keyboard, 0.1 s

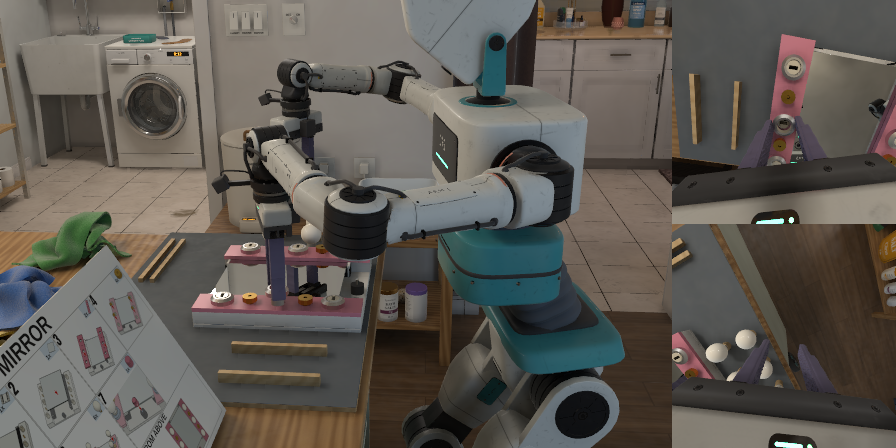R -98 532 1699, 0 100 0, 63 0 77, 54. L -117 570 1217, 0 100 0, -20 0 98, 41. Base. Camera 651, -1 35 94, 100 2 0

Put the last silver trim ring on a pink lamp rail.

L> f2 x8
